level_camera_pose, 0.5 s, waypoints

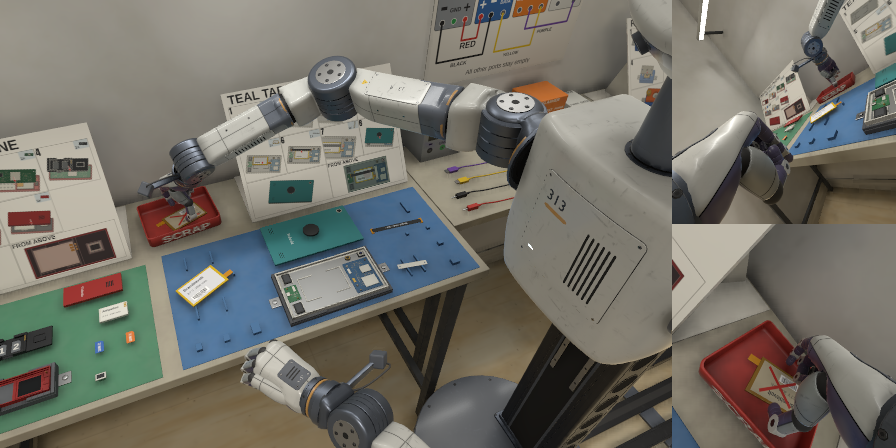R -372 748 823, 0 100 0, -71 0 70, 39, tips 16 10 115, 15 84 117, 6 43 73, -10 40 62, -22 39 58. L -127 719 402, -53 76 37, 62 65 -44, 0, tips 21 -44 80, 17 -48 125, 6 -43 74, -10 -41 66, -22 -39 60. Base. Camera 772, 0 69 72, 100 0 0
R407687456500600500429500570039t500500500i500500500m500500500r500500500l500500500 L468680351447576537562565456000t500500500i500500500m500500500r500500500l500500500 B500500500

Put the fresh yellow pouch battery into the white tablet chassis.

R409680451500600500424500565030t500506495i501492492m500500501r500500503l501500501 Lt500500499
